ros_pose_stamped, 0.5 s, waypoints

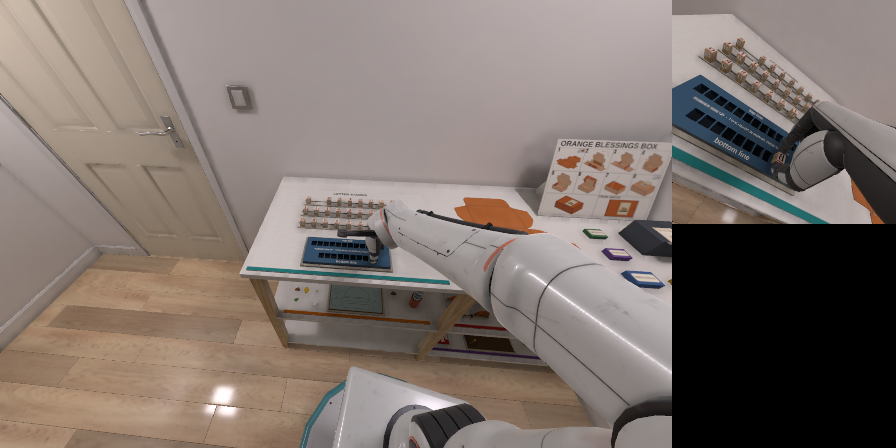R 493 182 49, -2 -2 -100, 99 14 -3, 7, tips 22 45 177, 23 82 179, 9 63 89, -14 61 79, -31 60 72. Base. Camera 19 179 633, 69 19 -70, 27 -96 0
pose: {position: {x: 0.4933, y: 0.1823, z: 0.0488}, orientation: {x: -0.654, y: -0.757, z: 0.015, w: 0.001}}
gripper: {position: 0.0067}
thumb: {thumb_x: 0.0219, thumb_y: 0.0449, thumb_z: 0.1766}
index: {index_x: 0.0229, index_y: 0.0823, index_z: 0.1787}
middle: {middle_x: 0.0093, middle_y: 0.0635, middle_z: 0.0890}
ring: {ring_x: -0.0142, ring_y: 0.0609, ring_z: 0.0790}
little: {little_x: -0.0313, little_y: 0.0599, little_z: 0.0718}
base: {forward: 0.0000, left: 0.0000, turn_left: 0.000}

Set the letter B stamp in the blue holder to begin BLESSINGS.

pose: {position: {x: 0.4939, y: 0.1820, z: 0.0503}, orientation: {x: -0.654, y: -0.757, z: 0.015, w: 0.001}}
gripper: {position: 0.0099}
thumb: {thumb_x: 0.0217, thumb_y: 0.0425, thumb_z: 0.1765}
index: {index_x: 0.0227, index_y: 0.0850, index_z: 0.1787}
middle: {middle_x: 0.0092, middle_y: 0.0630, middle_z: 0.0898}
ring: {ring_x: -0.0147, ring_y: 0.0606, ring_z: 0.0794}
little: {little_x: -0.0305, little_y: 0.0594, little_z: 0.0724}
base: {forward: 0.0000, left: 0.0001, turn_left: 0.000}
